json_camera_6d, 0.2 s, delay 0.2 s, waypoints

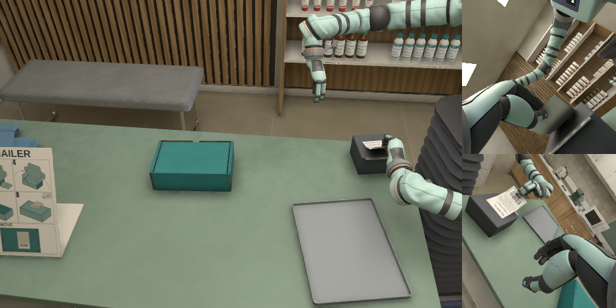R 272 -188 1367, -1 74 67, 9 67 -74, 34, tips 12 16 105, 18 63 105, 3 63 105. L 457 -19 1255, 0 -6 100, 5 100 6, 0, tips 13 -39 102, 17 -46 105, 4 -46 104. Base. Camera 967, -4 -75 -67
{"right": {"position": [0.272, -0.188, 1.367], "rotation": [0.996, -0.051, 0.074, 0.089, 0.672, -0.735], "gripper": 0.034, "thumb": [0.012, 0.016, 0.105], "index": [0.018, 0.063, 0.105], "middle": [0.003, 0.063, 0.105]}, "left": {"position": [0.457, -0.019, 1.255], "rotation": [0.999, -0.049, -0.001, 0.049, 0.997, 0.062], "gripper": 0.000, "thumb": [0.013, -0.039, 0.102], "index": [0.017, -0.046, 0.105], "middle": [0.004, -0.046, 0.104]}, "base": [0.000, 0.000, 0.000]}

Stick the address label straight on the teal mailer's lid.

{"right": {"position": [0.272, -0.188, 1.367], "rotation": [0.996, -0.051, 0.074, 0.089, 0.672, -0.735], "gripper": 0.035, "thumb": [0.012, 0.016, 0.104], "index": [0.018, 0.063, 0.105], "middle": [0.003, 0.063, 0.105]}, "left": {"position": [0.448, -0.063, 1.197], "rotation": [0.998, -0.063, 0.004, 0.062, 0.996, 0.066], "gripper": 0.001, "thumb": [0.017, -0.065, 0.085], "index": [0.016, -0.023, 0.091], "middle": [0.004, -0.036, 0.099]}, "base": [0.000, 0.000, 0.000]}
